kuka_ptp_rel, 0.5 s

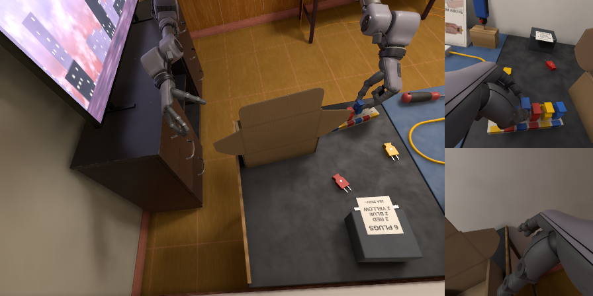R joints -28 17 128 31 -34 50, 406 -228 185, 40 75 -53, 89 -46 3, 96, tips 15 -12 123, 26 105 124, 5 106 125, -16 106 122, -40 102 103. L joints -24 27 115 38 -44 43, 386 296 83, 13 -63 -76, -92 -36 14, 6, tips 15 -32 124, 22 -61 125, 5 -45 63, -12 -43 56, -28 -40 51. Torso joints 555. Base. Camera 870 -55 700, -53 -15 -83, 5 98 -20

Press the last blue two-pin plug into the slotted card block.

R: PTP_REL {A1 -0.01, A2 0.05, A3 0.00, A4 0.00, A5 0.02, A6 0.04}
L: PTP_REL {A1 0.31, A2 -0.79, A3 -1.26, A4 0.34, A5 0.50, A6 -1.38}
L: GRIP(0.0)
